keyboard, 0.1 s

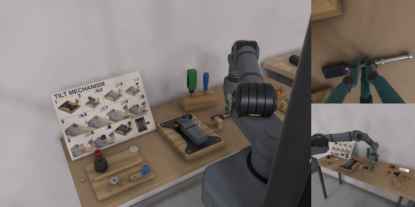R 354 757 1114, 0 100 0, 67 0 74, 15. Base. Camera 772, -3 52 85, 100 5 0

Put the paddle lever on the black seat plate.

> x8
